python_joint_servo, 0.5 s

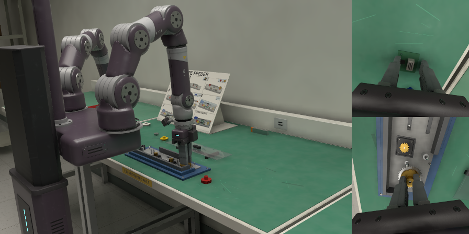R joints -9 24 36 116 3 4 75, 331 -146 37, 0 0 -100, 94 35 0, 15. L joints 41 45 24 84 0 27 -37, 384 466 18, 0 0 -100, -7 100 0, 41. Torso joints 732. Base. Camera -484 -1183 527, 58 77 -24, 79 -61 -6
right.servo_j([-0.151, 0.425, 0.625, 2.028, 0.059, 0.062, 1.308])
right.gripper.move(0.015)
left.servo_j([0.709, 0.789, 0.426, 1.465, 0.003, 0.465, -0.646])
left.gripper.move(0.041)
torso.move(0.732)
base.move(0.000, 0.000, 0.000)

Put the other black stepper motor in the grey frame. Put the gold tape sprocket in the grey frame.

right.servo_j([-0.153, 0.430, 0.621, 2.028, 0.045, 0.064, 1.324])
right.gripper.move(0.030)
left.servo_j([0.710, 0.792, 0.424, 1.461, 0.004, 0.468, -0.647])
left.gripper.move(0.001)
